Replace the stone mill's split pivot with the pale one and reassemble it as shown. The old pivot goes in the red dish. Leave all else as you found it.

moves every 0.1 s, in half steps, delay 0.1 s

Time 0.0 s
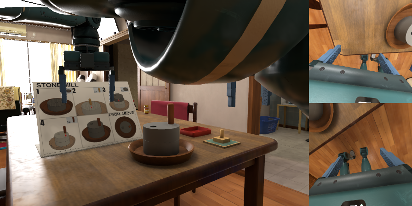C506 R567517398499600500595501530110e643472395 L457514392500600500595500530110e434468321

hold
B502498502
B507493508
B513487515
B520481523
B526475529
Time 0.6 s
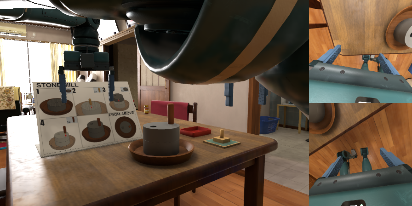C506 R566517402499600500594501533110e642472400 L456514393500600500594500533110e435468321

B531471535
B533469538
B535467540
B535467540
B535468539
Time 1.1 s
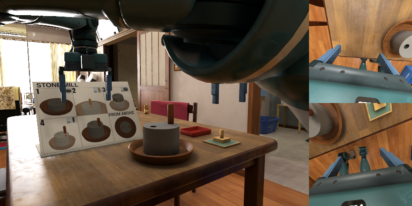C506 R561517424499600500589501546110e637472431 L453514399500600500589500546110e441468325

B532470536
B528473532
B523478526
B517484519
B510490512
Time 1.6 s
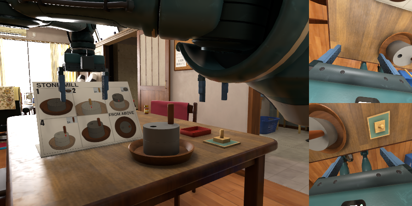C506 R554517442499600499583501556110e628472460 L450514405500600500583500556110e447468330

hold
hold
hold
hold
hold
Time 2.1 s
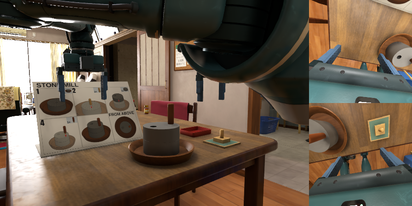C506 R553517444499600499582501557110e626472464 L449514405501600500582500557110e448468331

R493504498503496503500 L508504506497496497500
R485508494506490508500 L520510515495490491500
R477514491509482514500 L533518524491484486500
R471518487513478518500 L541522531487478482500
R466520487514476520500 L545524535486476480500
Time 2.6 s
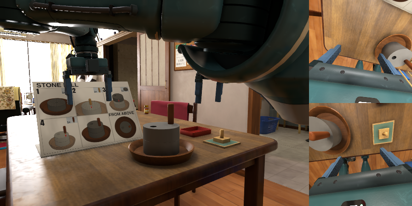C506 R549519442492600504576504565110e625472464 L454516409508600495576497565110e449469336

R464520488515474521500 L546524537488474479500
R464520485514474523500 L549524537486474477500
R464520485514474523500 L549524537486474477500
R464520485515474521500 L550524539485474479500e520514546
R463518484515474521500 L548524538486474480500
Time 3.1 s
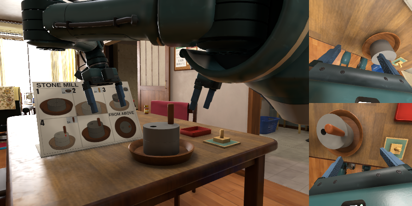C506 R540525439470595512557508582110e625477464 L467523419530594487557493582110e453474350

R465518483514474523500 L548522538488476479500
R465518483514476523500 L549522540488476479500
R464518485515476521500 L549524540486474477500
R465518483514474520500 L548524538488474479500
R466518481514474520500 L545522538488476479500
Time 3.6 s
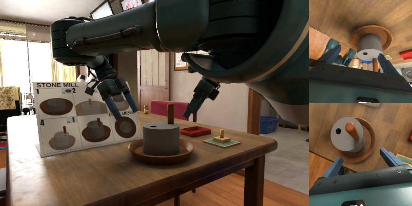C506 R530530434449585515535505593110e624483464 L480529430551584485535495594110e459480362

R470514483513478518500 L541518536487478482500
R477512488510482515500 L533514527491482486500
R484508493506488510500 L524510519495488491500
L511504509498494494500
R499502498501498502500 L503502503499498498500
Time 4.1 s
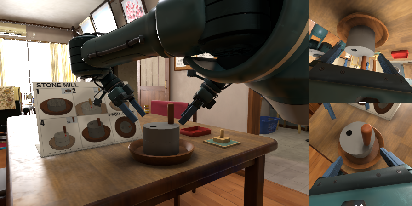C506 R524533430436576512519500598110e623488464 L489533437564576487519500598110e465486370

R500500500
hold
hold
hold
R494518499 L507518499
R487536500500502500500 L516536500e502512499
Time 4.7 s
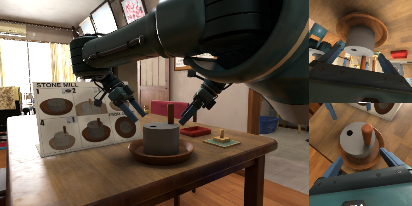C506 R524533431435575512519500598110e623488464 L489533437564576488519500598110e465486370

R476548499 L524550498e502518499
R469546500 L533550496e501522494
R467532501 L535534495
R468514506 L532514494
R471502506 L527502495
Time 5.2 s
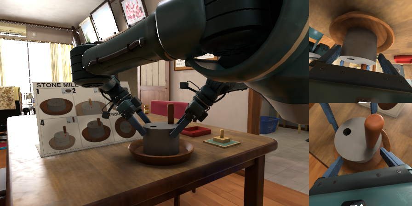C506 R517543431436576513519500598110e617495463 L497544436564575487519500598110e465491369

R473498505 L527500495
R473498505 L530500496
L533500496
hold
hold
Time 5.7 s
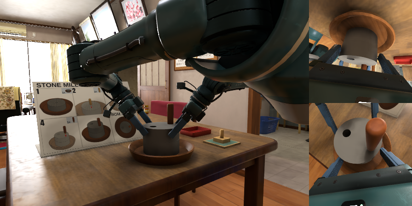C506 R516543431438577513519500598110e615494463 L497544436562578489518500598110e464491368

R474486506 L531492497
R474474506 L531482497
R474458506 L531466497
R474444506 L533454496
R474446506 L533458496
R474456506 L534470497
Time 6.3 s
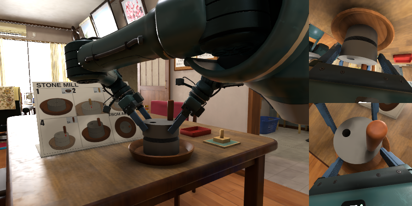C506 R516539431439579512519500598110e614491463 L497539436562578488518501598110e463488367

R474468506 L534480497
hold
hold
hold
R461480496 L521494488
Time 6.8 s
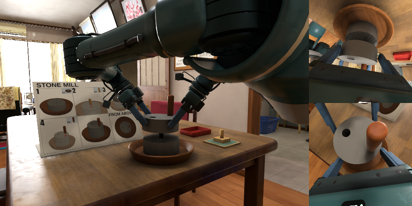C506 R516536431440579512519500598110e613489464 L496535436561578488518501598110e463487367

R443478485 L502492475
R420474470 L480492460e476496465
R404474460 L466492450
R392472452 L454492442
R387472449 L447492437
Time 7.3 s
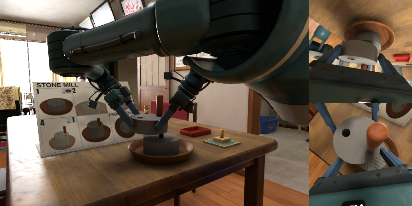C506 R503535422440579512519500598110e600490461 L484535427562578489517501598110e458485360

R386476447 L447496437
R386480447 L446500435
R384486448 L447506437e484502456
R387494451 L449514439e488504463
R393512456 L455532443e493514472
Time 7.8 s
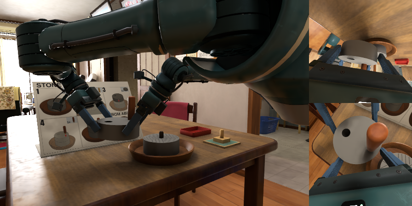C506 R480535406440579512519500598110e574490449 L461535411561578489517500599110e452485347

R408534465 L470556452
R431556482 L496578470
R455568499 L517588486
R468556508 L531578497
R472538510 L534558497
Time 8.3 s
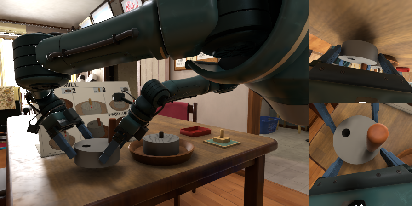C506 R468553397440579511519500598110e562498436 L449552402561578489517500599110e452491344

R472518510 L533536499
R473508512 L534522500
R473500512 L536512499
R476498512
hold
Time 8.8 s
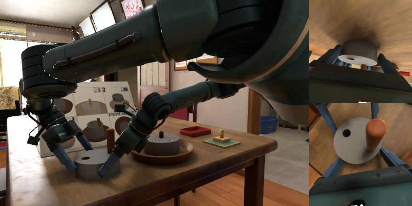C506 R468559397438578512519500598110e562503434 L449559402561579489517500599110e453495347

hold
R486498509 L528502503
R498498507 L517500504
R513494503 L498498507
R526486499 L480490507
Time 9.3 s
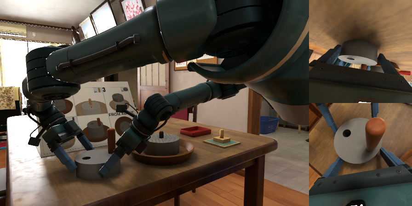C506 R469559397437576513519500598110e563503435 L449559403563577488518500598110e454496348

R530464496 L471474506
R524444498 L475462505
R524430506499502498500 L481462503
R529430520498504494500e516462528 L487470503
R530448530493510485500e514468523 L491482502
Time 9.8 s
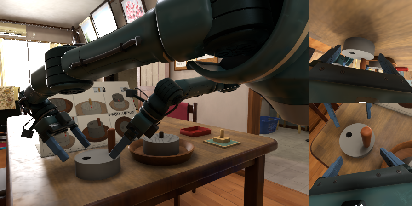C506 R476546398437576513520500598110e566498441 L443552404564576488519500598110e458494357

R529472538491516476500e510476515
R530486545490518472500
R532492551488518471500
R534494553488518471500
R534494553488518471500
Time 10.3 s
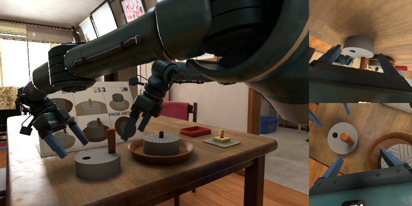C506 R484540410457589513534503594110e569491446 L442551404564576487519500598110e459493359

R534492553488518471500
R535494549488518473500
R540496548488518473500
R545498548488518473500
R555502548487518475500
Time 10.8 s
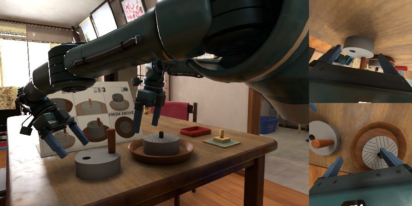C506 R494538423484598508550501587110e572488448 L442551404564576487519500598110e459493359

R561508545488516479500
R552510535489514483500
R536506522493510488500
R519502510
hold
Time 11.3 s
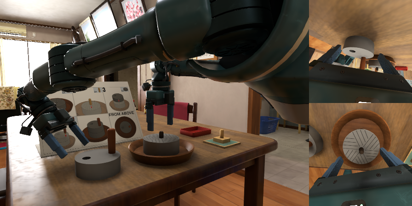C506 R506540433500600500560501580110e579488453 L442551404564576487519500598110e459493359

hold
hold
R498510501500500500460
R498522501500500500460
R498528501500500500460
R498528501500500500460
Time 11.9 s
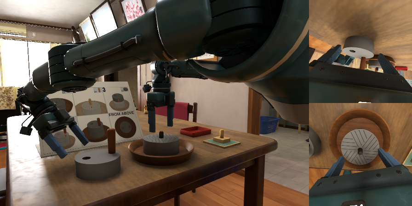C506 R506542433500600500560500580095e579489453 L442551404564576487519500598110e459493359

R500526500500500500460
R500522500500500500460
R500512500500500500460
R499504498500500500460
R499500498500500500460
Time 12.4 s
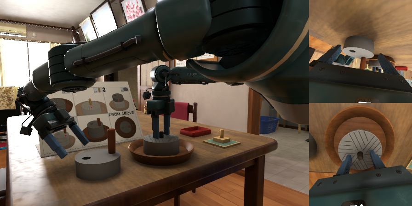C506 R506548433500600500560500580050e579492453 L442551404564576487519500598110e459493359

R500500500500500500460
hold
hold
hold
R500498500
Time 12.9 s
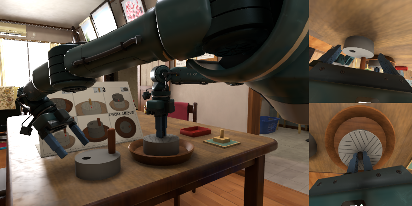C506 R506548433500600500560500580015e579492452 L442551404564576487519500598110e459493359

R500484500
R500464500
R501446502
R506436508501500502500e506478508
R522448536505500506500e536482522
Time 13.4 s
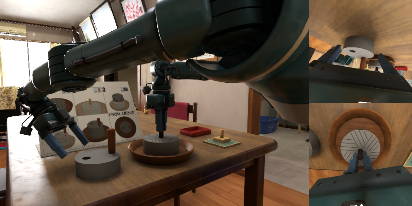C506 R506541433500600500560500580015e579489453 L442551404564576487519500598110e459493359

R541470568510500512500
R555486584512500514500
R557496588513500515500
R557500590513500515500
R558500592514500517500
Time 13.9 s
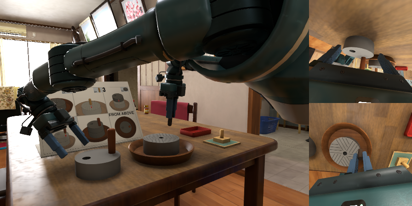C506 R517533450489599508560500580015e596486461 L442551404564576488519500598110e459493359

R557502590514500517500
R557506588513500515500
R559510589513500515500
R559514589514500517500
R559518589514500517500
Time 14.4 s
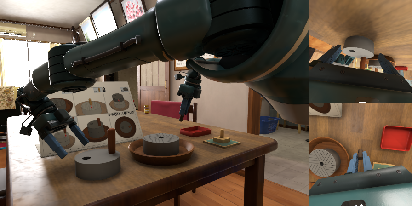C506 R532534474474594520560500580015e622487464 L442551404564576488519500598110e459493359

R556518586511500517500
R557520588511500517500
R556522586513500515500
R550534578513500515500
R544550568510500512500
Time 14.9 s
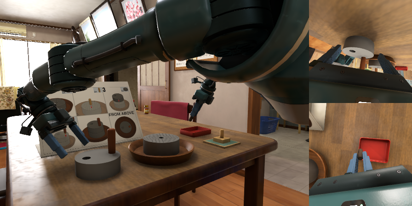C506 R547539498460586530560500580015e641490460 L442551404564576488519500598110e459493359

R528564539506500508500
R512566514
R501552502
R499534498
R499516498
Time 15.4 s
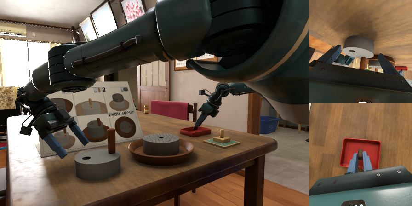C506 R553554508454582535560500580015e645495458 L442551404564576487519500598110e459493359

hold
hold
hold
R502502499500498500523
hold
hold
